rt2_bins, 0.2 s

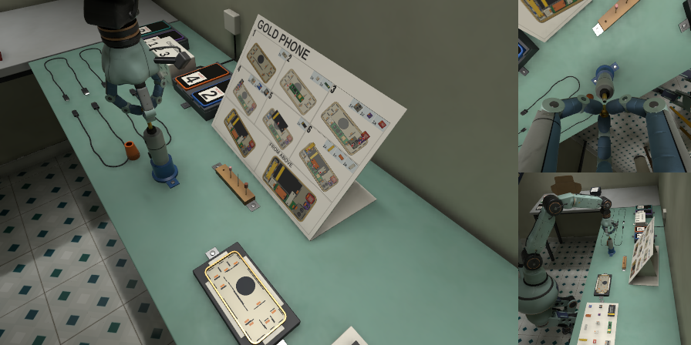R 531 1 175, 0 1 -100, -98 22 0, 7, tips 0 -12 131, 10 5 131, -11 5 131. Base. Camera 123 -350 561, 64 19 -75, 29 -96 1

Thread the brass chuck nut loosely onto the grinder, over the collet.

0 128 128 124 128 128 128 255 128 128 128 128 128 128 128 128 128 128 128 128
